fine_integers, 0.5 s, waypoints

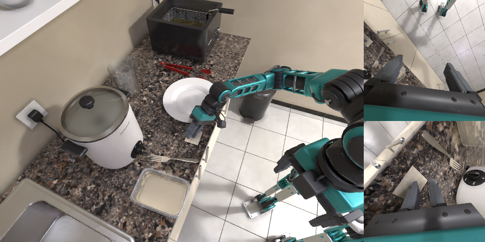R 426 -414 25, 63 17 -76, 73 20 65, 25. L 341 -61 313, 0 0 -100, 0 100 0, 94. Camera 565 -45 709, -16 -54 -83, -93 36 -6
42649,-41395,2508,15844,20707,7580,2476,34134,-6089,31318,26,-31413,28,9400

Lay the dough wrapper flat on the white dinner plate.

38570,-37491,2108,15828,20911,7520,2557,34171,-6131,31422,26,-31415,25,9400
